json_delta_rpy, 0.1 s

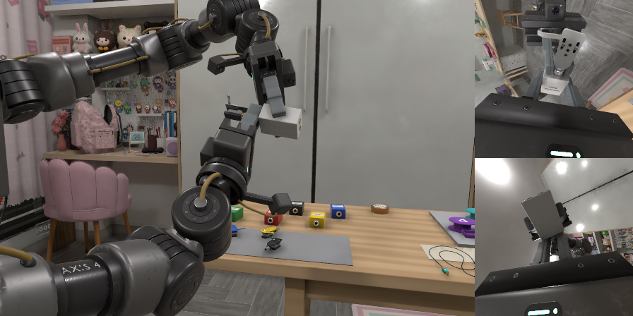R 558 225 321, 15 78 60, -19 62 -76, 15. L 598 225 317, 29 -63 -72, -2 75 -67, 40. Camera 674 -374 348, -23 96 -15, 97 23 0

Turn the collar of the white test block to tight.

{"right": {"grip": 0.24}, "left": {"grip": 0.00}}
